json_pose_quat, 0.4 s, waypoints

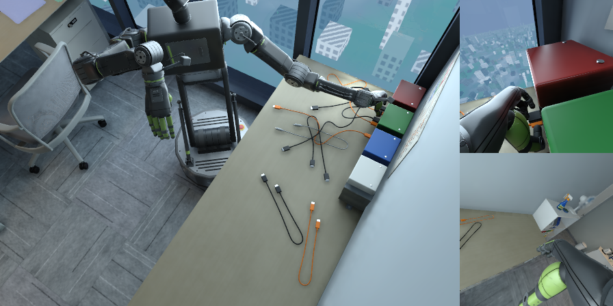R 502 -49 525, 0 0 -100, 100 0 0, 96, tips 15 -12 123, 21 106 124, 4 106 125, -13 107 122, -28 104 102. L 292 826 60, 25 39 -89, 85 -53 1, 20, tips 13 -23 107, 17 -72 108, 7 -44 68, -10 -40 58, -22 -40 53. Base. Camera 1149 162 1526, -45 -3 -89, 10 99 -8
{"right": {"position": [0.502, -0.049, 0.525], "rotation": [0.000, -0.707, -0.707, 0.001], "gripper": 0.096, "thumb": [0.015, -0.012, 0.123], "index": [0.021, 0.106, 0.124], "middle": [0.004, 0.106, 0.125], "ring": [-0.013, 0.107, 0.122], "little": [-0.028, 0.104, 0.102]}, "left": {"position": [0.292, 0.826, 0.060], "rotation": [0.112, -0.849, -0.474, -0.207], "gripper": 0.020, "thumb": [0.013, -0.023, 0.107], "index": [0.017, -0.072, 0.108], "middle": [0.007, -0.044, 0.068], "ring": [-0.010, -0.040, 0.058], "little": [-0.022, -0.040, 0.053]}, "base": [0.000, 0.000, 0.000]}

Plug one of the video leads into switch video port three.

{"right": {"position": [0.501, -0.049, 0.525]}, "left": {"position": [0.281, 0.802, 0.088], "rotation": [0.106, -0.854, -0.469, -0.200], "gripper": 0.019, "thumb": [0.016, -0.023, 0.107], "index": [0.017, -0.071, 0.108], "middle": [0.007, -0.043, 0.073], "ring": [-0.010, -0.040, 0.063], "little": [-0.021, -0.039, 0.059]}, "base": [0.000, 0.000, 0.001]}
